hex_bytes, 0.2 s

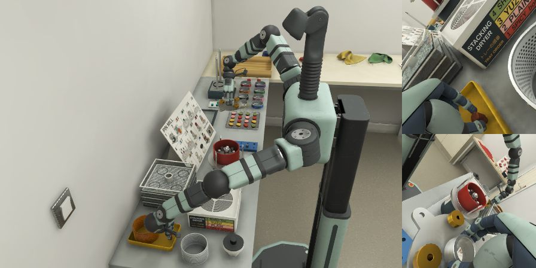R 109 847 1589, 0 100 0, -18 0 -98, 35, tips 14 15 104, 21 62 106, 5 63 105, -9 36 47. L -180 1086 924, 0 100 0, -21 0 -98, 7, tips 13 -25 104, 13 -51 105, 6 -38 54, -8 -36 49. Base. Camera 1118, -3 55 84, 100 5 0

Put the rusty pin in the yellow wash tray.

800800800800800800C13800800800800800800800800800800800800800800800800800800E5F7FE80E8017FF7E3804800800800800800800800800800
